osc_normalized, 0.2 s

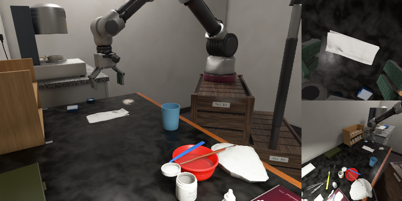R 738 348 152, 0 -1 -100, 63 77 -1, 112. Camera 286 1145 376, 29 -90 -31, -96 -30 -3

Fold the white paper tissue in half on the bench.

done
